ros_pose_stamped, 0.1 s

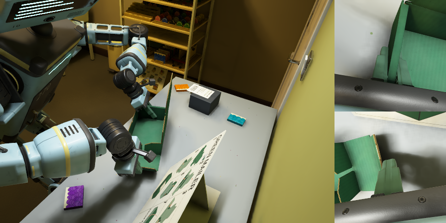R 541 -281 62, 24 26 -94, 2 -97 -26, 0. L 533 56 28, 61 1 -79, 3 -100 1, 9. Base. Camera 659 -774 705, -6 79 -62, 99 14 7
right_pose: {position: {x: 0.5409, y: -0.2811, z: 0.0620}, orientation: {x: -0.984, y: 0.005, z: -0.121, w: 0.132}}
right_gripper: {position: 0.0000}
left_pose: {position: {x: 0.5328, y: 0.0560, z: 0.0281}, orientation: {x: -0.947, y: -0.017, z: -0.322, w: 0.000}}
left_gripper: {position: 0.0090}
base: {forward: 0.0000, left: 0.0000, turn_left: 0.000}

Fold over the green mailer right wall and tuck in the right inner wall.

right_pose: {position: {x: 0.5449, y: -0.2601, z: 0.0453}, orientation: {x: -0.969, y: 0.018, z: -0.128, w: 0.210}}
left_pose: {position: {x: 0.5321, y: 0.0565, z: 0.0191}, orientation: {x: -0.945, y: -0.020, z: -0.327, w: 0.002}}
left_gripper: {position: 0.0055}
